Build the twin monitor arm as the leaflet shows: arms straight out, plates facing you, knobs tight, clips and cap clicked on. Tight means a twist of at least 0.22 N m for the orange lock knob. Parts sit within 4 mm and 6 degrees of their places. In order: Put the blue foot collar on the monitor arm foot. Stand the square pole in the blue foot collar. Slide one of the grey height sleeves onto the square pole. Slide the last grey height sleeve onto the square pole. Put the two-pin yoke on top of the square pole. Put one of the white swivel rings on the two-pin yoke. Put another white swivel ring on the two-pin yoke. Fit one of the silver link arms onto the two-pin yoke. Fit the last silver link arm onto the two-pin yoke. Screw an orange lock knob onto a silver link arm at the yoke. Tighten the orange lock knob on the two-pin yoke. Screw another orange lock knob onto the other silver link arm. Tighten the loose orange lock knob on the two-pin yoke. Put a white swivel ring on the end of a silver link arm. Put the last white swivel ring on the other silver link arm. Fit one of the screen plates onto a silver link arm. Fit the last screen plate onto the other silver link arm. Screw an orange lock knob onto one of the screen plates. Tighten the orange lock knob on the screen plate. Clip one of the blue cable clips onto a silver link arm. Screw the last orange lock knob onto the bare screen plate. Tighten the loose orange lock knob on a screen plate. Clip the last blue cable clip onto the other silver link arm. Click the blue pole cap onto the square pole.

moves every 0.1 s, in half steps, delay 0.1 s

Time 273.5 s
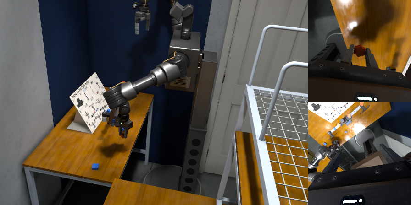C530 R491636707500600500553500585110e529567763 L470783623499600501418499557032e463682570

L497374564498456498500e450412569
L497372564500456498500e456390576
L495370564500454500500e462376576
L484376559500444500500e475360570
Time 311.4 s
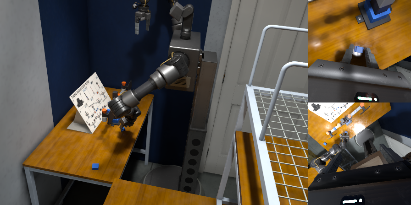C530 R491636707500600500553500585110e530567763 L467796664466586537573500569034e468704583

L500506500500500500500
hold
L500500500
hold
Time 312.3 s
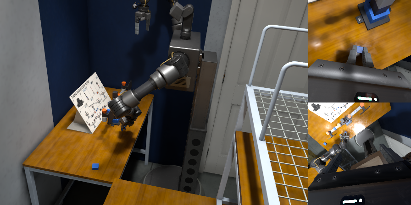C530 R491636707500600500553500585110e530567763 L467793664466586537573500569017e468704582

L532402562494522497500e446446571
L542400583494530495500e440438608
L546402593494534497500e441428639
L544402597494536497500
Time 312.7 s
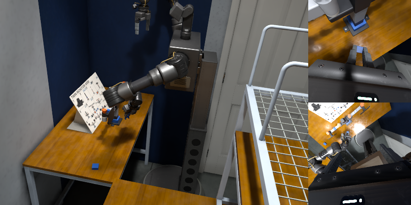C530 R491636707500600500553500585110e530567763 L473774676473588540582500557017e459694593

L533406602494542497500
L517414606494546497500
L492426612498550498500
L470436617500554498500
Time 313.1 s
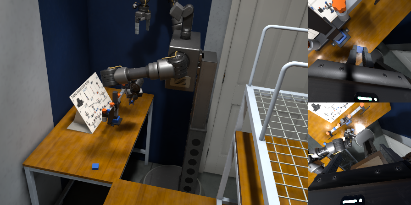C530 R491636707500600500553500585110e530567763 L478757696485589542595501532017e451678618

L444454615504554498500
L426468611506554499500e500466540
L415488598510550501500e504480541
L417500584510544501500
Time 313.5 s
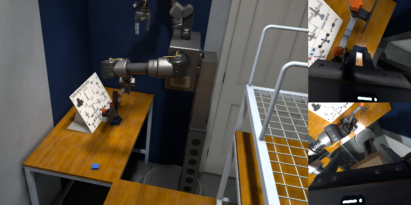C530 R491636707500600500553500585110e530567763 L467749718503589546600499496017e450669628

L442520552508530501500
L471530525
L494528503
hold
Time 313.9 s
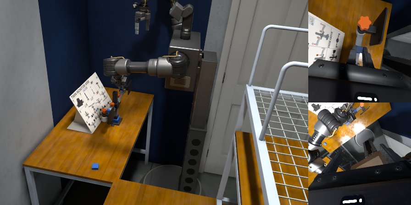C530 R491636707500600500553500585110e530567763 L457753728511587549598500478017e451669635

hold
hold
hold
L498508500
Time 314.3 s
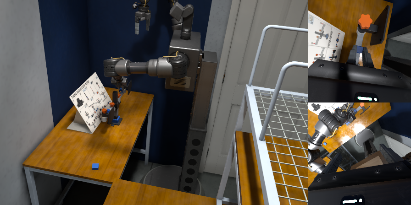C530 R491636707500600500553500585110e530567763 L457753727510587549598500479017e452670635

L498516500
L498520500
L500520500
L500518500
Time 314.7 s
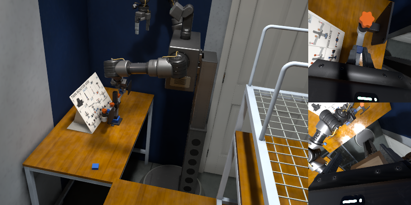C530 R491636707500600500553500585110e530567763 L457756727511587549598500479017e452672636

L500518502498500502500
L499516506494498501500
L497516508490498501500
L497518508492498501500
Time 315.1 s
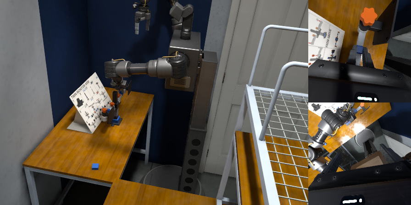C530 R491636707500600500553500585110e530567763 L457759728510588547598500479017e453674638

L497518506494498501500
L500522502
L500526498
L500532498
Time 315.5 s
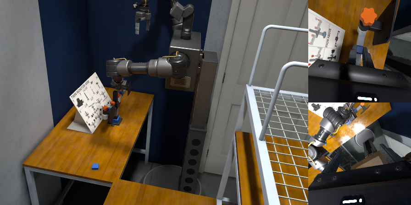C530 R491636707500600500553500585110e530567763 L457761729509589545598500480017e454674642

L498536498
L498536498
hold
L498522498
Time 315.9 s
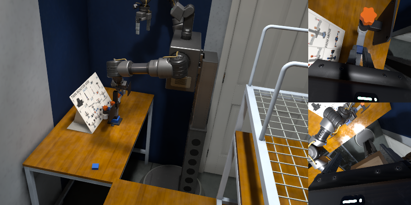C530 R492636706499600500553500585110e529567764 L457761729509589545598501480017e454674641

L498512498
L498500496498500500500
L499490494502500498500
L499484492506500499500
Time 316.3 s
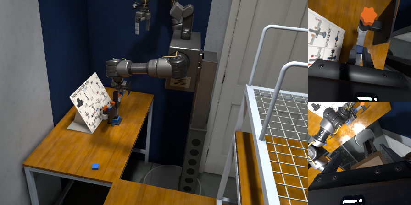C530 R491636707500600500553500585110e530567763 L457761729509589545598500481017e454674641

L499480492508500499500
L499486494
hold
hold
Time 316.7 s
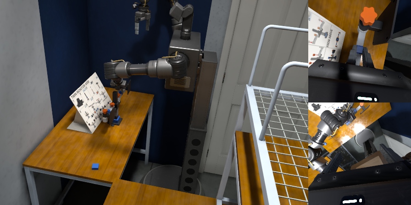C530 R491636707500600500553500585110e530567763 L456758727510586550598500481017e452674636

hold
L500496500
hold
hold
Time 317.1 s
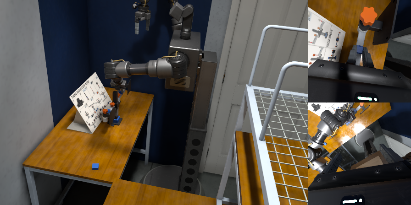C530 R491636707500600500553500585110e530567763 L456758728509586550598500481017e453674636

hold
hold
L502498500498500500512
hold
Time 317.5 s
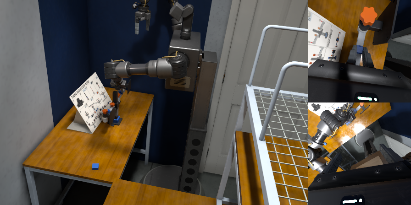C530 R491636707500600500553500585110e530567763 L456758728509586550598500481017e452674636

hold
hold
L500502498
L500490500
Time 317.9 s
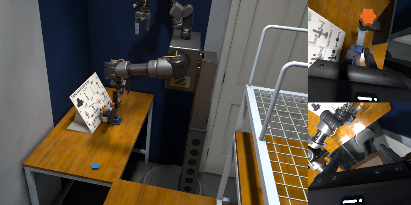C530 R491636707500600500553500585110e530567763 L456758728510586550598500481029e452674636

L500472500498500500525
L499444490
L497420476498500500500
L492414443494498499500
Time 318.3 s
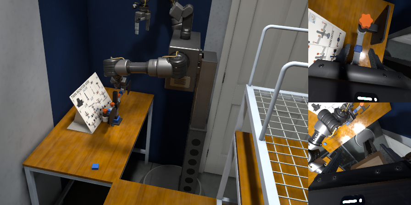C530 R491636707500600500553500585110e530567763 L456753727510587549598500481054e452670635

L486428404490496499500
L481446373488496501500
L478456361486496501500
L479462357486494499500
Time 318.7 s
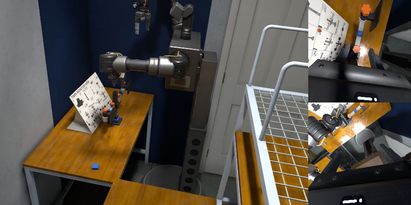C530 R491636707500600500553500585110e530567764 L453737708508590544599499483054e448658621

L479468357486494499500
L481476357486494499500e513456395
L479482355484494500500
L479488353484494500500
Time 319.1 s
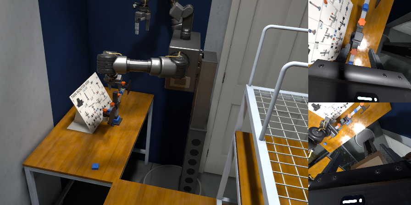C530 R491636707500600500553500585110e530567763 L450731681507593536599498488054e449649599

L478492351484494500500
L478498351484494500500
L477500353486494501500
L479504353486494501500e544484406
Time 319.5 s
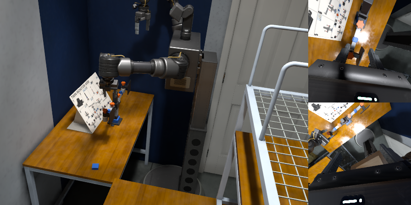C530 R491636707500600500553500585110e530567763 L446730652505596527600497492054e454644579

L479510353486494501500e545488416
L479520355484494500500
L479534357484494500500
L480554363486494503500
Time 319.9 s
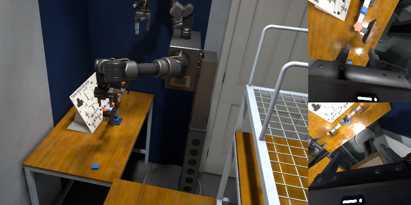C530 R491636707500600500553500585110e529566764 L442732624504598518600497496054e463642562

L481568371488494503500
L482584385488494503500
L485596394490494501500
L486606404490494503500e512546483
